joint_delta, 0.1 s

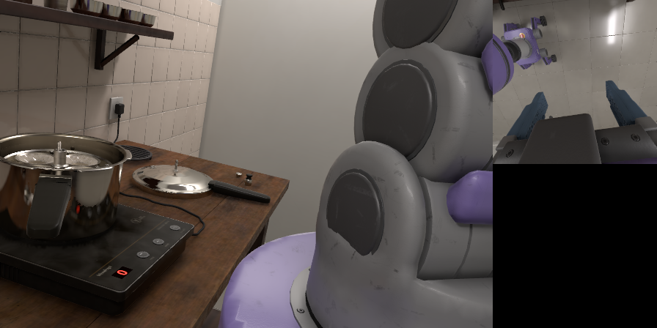R joints 60 4 29 17 -56 30 -80, -46 -483 412, 0 0 -100, 0 -100 0, 94. Torso joints 211. Base. Camera 130 299 450, 14 -95 -26, -97 -19 17

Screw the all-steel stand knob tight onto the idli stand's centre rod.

R497502500498502500497500 B500479500
